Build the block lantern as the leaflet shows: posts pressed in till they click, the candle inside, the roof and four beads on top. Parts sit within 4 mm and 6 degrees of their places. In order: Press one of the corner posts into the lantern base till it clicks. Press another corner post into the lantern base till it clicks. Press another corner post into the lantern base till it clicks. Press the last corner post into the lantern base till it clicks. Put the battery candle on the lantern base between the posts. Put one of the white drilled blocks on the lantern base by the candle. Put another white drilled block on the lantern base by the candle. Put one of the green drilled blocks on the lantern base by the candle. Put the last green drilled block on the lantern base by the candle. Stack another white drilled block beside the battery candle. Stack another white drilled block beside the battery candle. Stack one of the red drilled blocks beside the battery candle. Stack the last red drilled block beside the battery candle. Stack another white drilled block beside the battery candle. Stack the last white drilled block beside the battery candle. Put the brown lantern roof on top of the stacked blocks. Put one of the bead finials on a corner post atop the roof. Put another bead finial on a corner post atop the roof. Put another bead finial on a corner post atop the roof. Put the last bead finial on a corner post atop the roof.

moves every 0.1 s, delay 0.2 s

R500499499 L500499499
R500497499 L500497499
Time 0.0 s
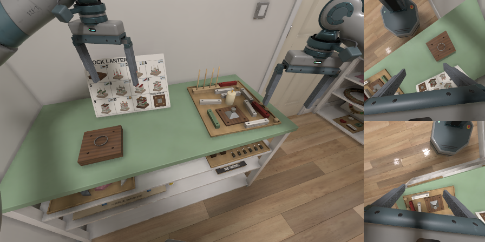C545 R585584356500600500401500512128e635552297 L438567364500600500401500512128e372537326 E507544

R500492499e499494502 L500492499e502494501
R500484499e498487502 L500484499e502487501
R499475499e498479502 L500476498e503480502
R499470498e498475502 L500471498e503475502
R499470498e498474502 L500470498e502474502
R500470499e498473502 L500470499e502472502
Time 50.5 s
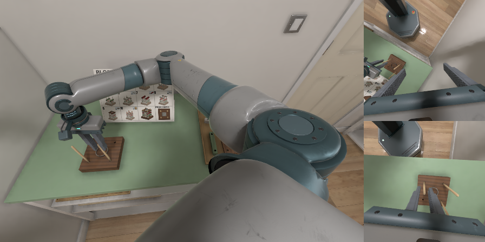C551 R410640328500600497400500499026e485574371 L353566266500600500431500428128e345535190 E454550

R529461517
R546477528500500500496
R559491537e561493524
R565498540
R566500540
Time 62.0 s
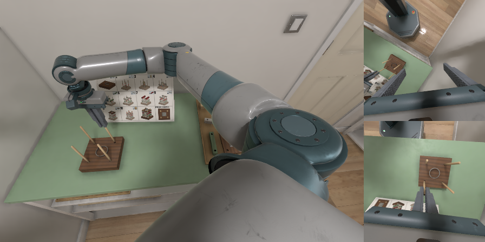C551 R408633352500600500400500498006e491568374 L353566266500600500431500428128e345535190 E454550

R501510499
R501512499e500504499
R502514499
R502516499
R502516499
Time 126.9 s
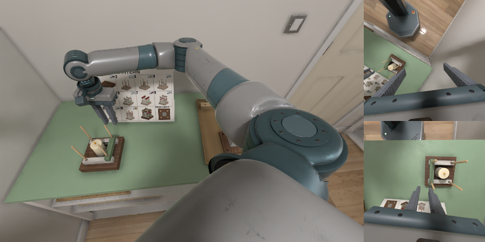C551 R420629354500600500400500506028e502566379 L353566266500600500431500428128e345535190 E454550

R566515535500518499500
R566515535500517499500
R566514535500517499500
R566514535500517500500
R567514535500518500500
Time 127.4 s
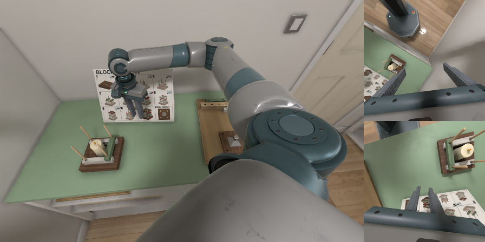C551 R445635368500600500405500531028e529568383 L353566266500600500431500428128e345535190 E454550

R566515535500518500500
R566515535500518499500e560494489
R566515535500517499500
R566514535501517499500
R566514535501517500500
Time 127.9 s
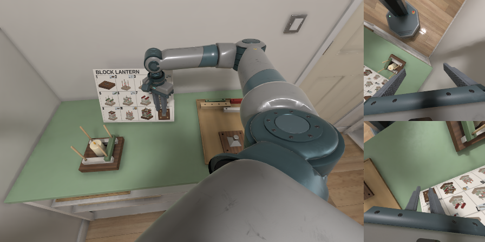C551 R471641382500600500415500552028e556568381 L353565266500600500431500428128e344535190 E454550

R566514535501518500500
R566514535500518500500
R566514535500518500500
R565514535500517500500
R565514535501517500500
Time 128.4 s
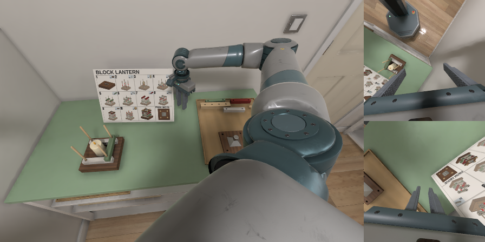C551 R496647397500600500430500571028e577565374 L353566266500600500431500428128e344535190 E454550

R565514535501517499500
R566513535501518499500
R565513535501518500500
R566514535501518500500
R565514534501518500500
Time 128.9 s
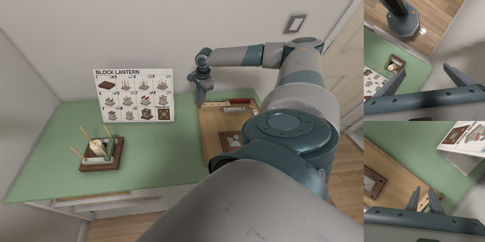C551 R522654411501600500448500586028e590562367 L353566266500600500431500428128e344535190 E454550

R566514535501517499500
R565513535501517500500
R565513534501517500500
R560512531501516500500
R553512527501514499500
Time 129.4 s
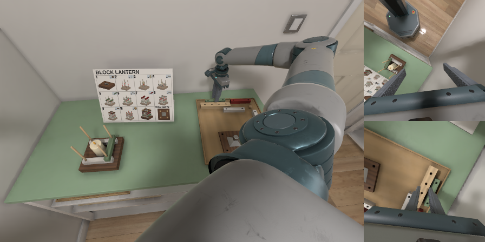C551 R547660426500600500470500596028e596560364 L353566266500600500431500428128e344535190 E454550

R538512520501511499500
R524512512
R512509506
hold
hold
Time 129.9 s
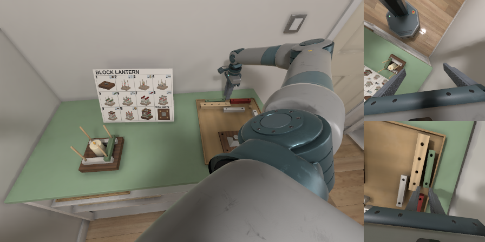C551 R566665436500600500488500599028e595562364 L353566266500600500431500428128e344535190 E454550

hold
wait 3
R498498498
hold
R498498498
hold
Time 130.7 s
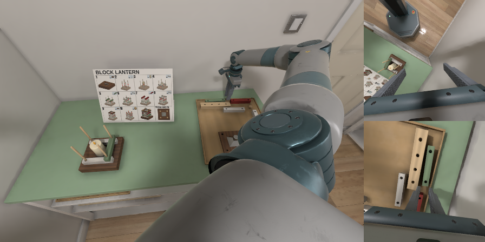C551 R567667437501600500489500599028e594563364 L353566266500600500431500428128e344535190 E454550

hold
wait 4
R499503500499500501500
R499508501e490504507
R498510501
R499509501
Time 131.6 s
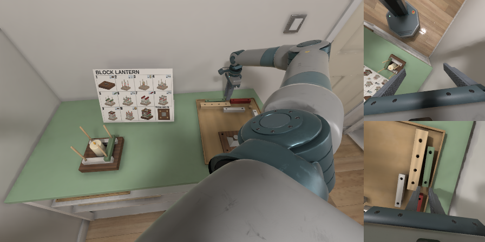C551 R567667437501600500489500599028e594563364 L353566266500600500431500428128e344535190 E454550

R500507499
R500506498
hold
hold
hold
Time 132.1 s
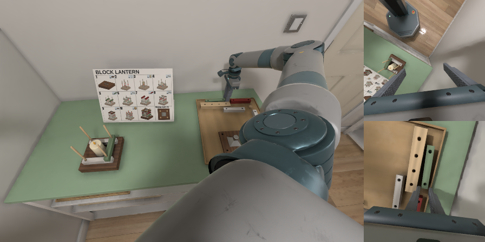C551 R566671437500600499489501599028e592564366 L353565266500600500431500428128e344535190 E454550

R500499499
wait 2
R499500501
R498501502
R495501502
R493501501500501500500
R489500499
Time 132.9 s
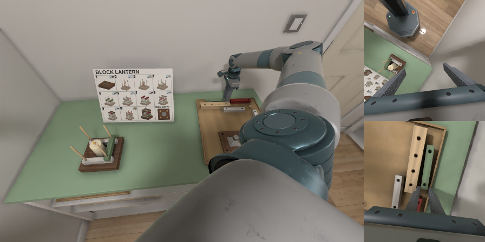C551 R566672438500600499489501599028e591564366 L353565266500600500431500428128e344535190 E454550

R486500497
R484500496
R485500496
R489500497
R494499498
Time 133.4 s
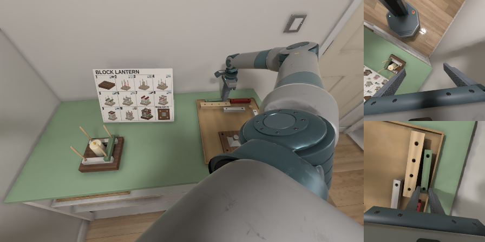C551 R562673438500600499490501599028e589565367 L353565266500600500431500428128e344535190 E454550

hold
R500498499500500500472
hold
hold
hold
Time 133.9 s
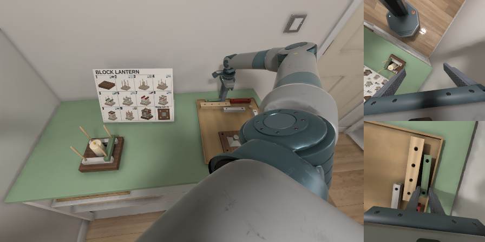C551 R559673437500600499490501599022e589566368 L353565266500600500431500428128e344535190 E454550

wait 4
R501498498
hold
hold
hold
R500489499
R499477498501499500500
R496460497501496500500
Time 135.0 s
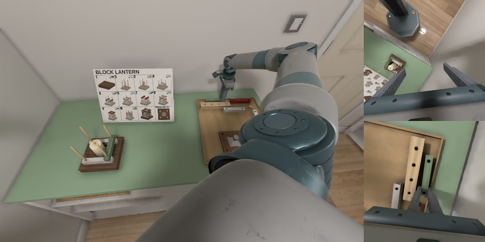C551 R560673437500600499490501599021e589566368 L353565266500600500431500428128e344535190 E454550

R490449493500492500500
R476449486500487501500
R460456478499484500500
R447466472499483500500
R439473469499483500500
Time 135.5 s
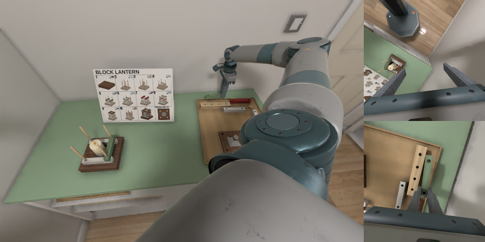C551 R557659436500600500483500599021e593560365 L353565266500600500431500428128e344535190 E454550

R437478467500483500500
R436480465500483500500
R435481465500484500500
R435481465499484500500
R435481465499484500500e473505516
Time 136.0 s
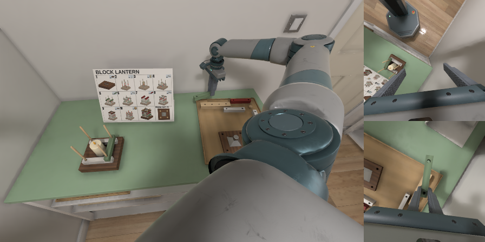C551 R534649424501600500460500592021e593559366 L353565266500600499431500428128e344535190 E454550

R435481465499483500500e470504517
R435481466500483500500
R435481465500483500500
R435481465500484500500
R435481465500484501500
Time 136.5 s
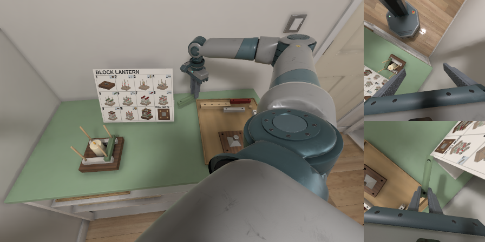C551 R509642411501600500441501581021e583561372 L353566266500600500431500428128e344535190 E454550

R435481466500484500500
R435481466500484500500e447502518
R435481465499483500500
R435482465499483500500
R435484465499483500500
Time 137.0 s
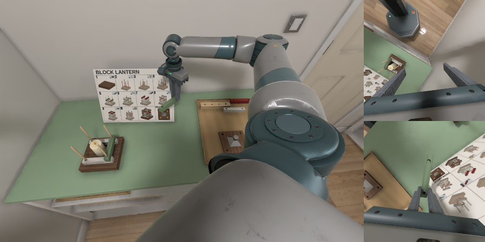C551 R483635398501600500425501566021e566564379 L353566266500600500431500428128e344535190 E454550

R435485465500484501500
R434488465500484501500
R434489465500483501500e432499504
R434491465500483500500
R434493465500483500500
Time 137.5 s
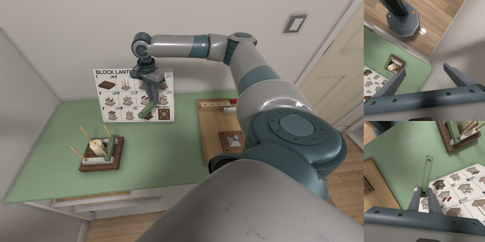C551 R457629384501600500412501547021e542564383 L353566266500600500431500428128e345535190 E454550

R434494464500484501500
R434496464501484501500
R434498464501484501500
R434499465500483501500
R434499465500483501500e429498478
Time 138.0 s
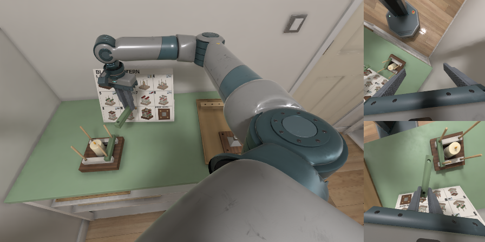C551 R431626371501600500403501526021e515564382 L353565266500600500431500428128e345535190 E454550

R435499466500483501500
R439499468501485501500
R447499471501487501500
R460499478501490501500
R472499484500493501500
